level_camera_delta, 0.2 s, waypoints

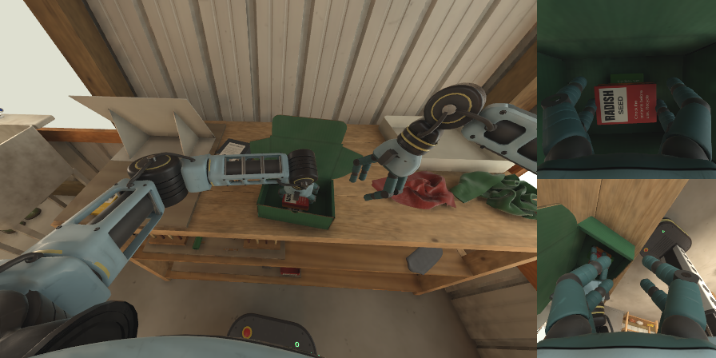R 249 352 293, -25 97 3, 38 13 -92, 40, tips 18 -28 131, 19 28 131, -19 28 131, -19 -28 131. L 98 492 378, 10 92 38, 97 0 -25, 104, tips 19 60 131, 19 -60 131, -19 -50 134, -19 49 134. Base. Head 10 48. Camera 1398, 0 74 67, 100 0 0

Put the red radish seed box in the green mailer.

R500501501500500500501t500500500i500500500m500500500r500500500 L500504501500500500501t500500500i500500500m500519501r500483501 B500500500
